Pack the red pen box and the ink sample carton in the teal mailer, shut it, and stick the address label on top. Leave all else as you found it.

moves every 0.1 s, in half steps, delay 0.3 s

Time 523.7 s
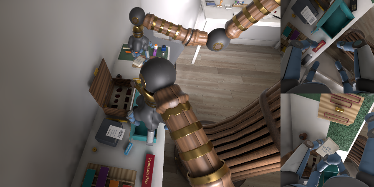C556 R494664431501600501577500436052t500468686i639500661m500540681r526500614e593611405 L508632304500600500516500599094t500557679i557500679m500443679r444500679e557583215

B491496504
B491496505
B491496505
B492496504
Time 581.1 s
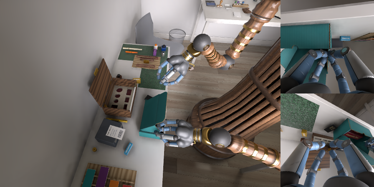C556 R529666388439577482468455417028t500476678i524500679m500524679r476500679e643678437 L518683316413542526508564424004t500512673i508499676m498489676r487502677e679662269

Rt500477504i488500492m500515504r494500499 Lt502496497i481501487
Rt500477502i488500491m500515503r493500499 Lt502496497m503520486
Rt500476501i488500491m500515503r493500500 Lt502496497r514488491
Rt500476499i489500490m500515502r491500501 Lt502496498
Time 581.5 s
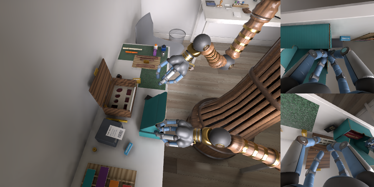C556 R529666388439577482468455417068t500451683i508500672m500539683r469500678e643678437 L518683316413542526508564424004t500512673i508499676m498489676r487502678e679662269

Rt500476497i489500490m500515501r490500501 Lt502497498
Rt500476496i490500490m500516501r492500501 Lt502497498
Rt500477494i490500489m500516500 Lt502497498m502518488r515489491
Rt500477493i491500489m500516499 Lt502497498
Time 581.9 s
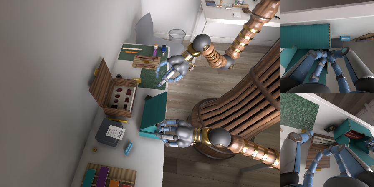C556 R529666388439577482468455417117t500421684i494500659m500557686r460500678e643678437 L518683316413542526508564424004t500512673i508499676m498489676r487502677e679662269

Rt500477491i491500489m500516499 Lt502496497i481500486m501517489r515488490
R498498498502500498500t500479491i492500488m500516498r499500500e490494484 Lt502496498m501518489
R487494486508498490500t500484492i493500488m500516497 Lt502496498
R476490470513496483500t500489494i495500491m500516497 Lt502496498
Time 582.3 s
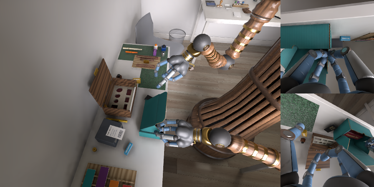C556 R529666388439577482468455417167t500390677i482500646m500577686r454500679e643678437 L518683316413542526508564424005t500512673i508499676m498488676r487502677e679662269

R463486459518494476500t500492496i497500492m500515496 Lt502496498r516488491
R456482454523494471500t500494497i499500494m500515495e391442425 Lt502497498
R462482457519494474500t500494497i499500495m500514495 Lt502497498i481500487
R473484467512496481500t500494496i500500495m500514494e437450443 Lt502497498
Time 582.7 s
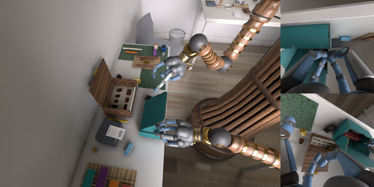C556 R525665383447584487466464413195t500369667i474500633m500597683r453500679e636675429 L518683316413542526508564423004t500512673i508498676m497488677r486501677e679662269

R480488471509496484500t500494496i500500495m500513494e469454427 Lt502497498m502519488
R482488471507496484500t500495496i500500495m500512494e488448402 Lt502496498i482502488
R484490462506494480500t500497498i500500495m500509495e497434384 Lt502496498
R484492450505494476500i500500495e491418379 Lt502496497i481504487m502519487r516488489
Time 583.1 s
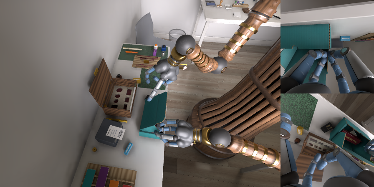C556 R517662375464593496464483408195t500361662i473500626m500614677r453500679e617663415 L518683316413542526508564423005t500512673i508498676m497488677r486501678e679662269

R484492442503494475500i501500495e483404389 Lt502496497
R484492440503492473500i501500495e470394406 Lt502496497i482504488
R485492438504490471500i501500496e458388425 Lt502496497r516488490
R491494447499490467500i501500496e453388442 Lt502496497
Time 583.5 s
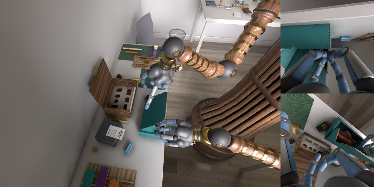C556 R514661365481598499467492406195t500357659i473500620m500624671r453500679e614649391 L518683316413542526508564424004t500512672i508498676m498488677r487501677e679662269

R497496458495490466500e451390459 Lt502496498m502520487
R503500463493490465500e447394478 Lt502496498
R505502466491490465500e440404498 Lt502496498
R506504472492490469500e434420518 Lt502496497
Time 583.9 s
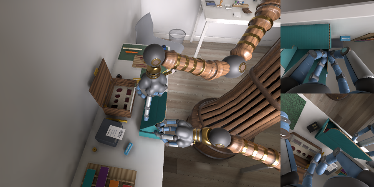C556 R512660352507600499473500404195t500357659i474500614m500625671r453500679e606624374 L518683316413542526508564424004t500512672i508499676m498488676r487501677e679662269

R507508474492490471500e428430537 Lt502496497
R510518478494494479500 Lt502496497
R512534481 Lt502496498
R514540489498500500500 Lt502496498
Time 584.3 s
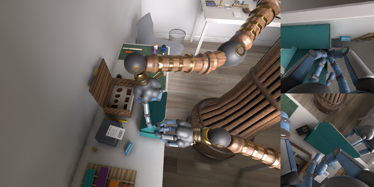C556 R513662344533594495481501402195t500357659i474500613m500625671r453500679e594604372 L518683316413543526508564424004t500512672i508499676m498488676r486501677e679662269

R513532495 Lt502496498
R506518501 Lt502496498
Lt502496497
R505502505 Lt502496497
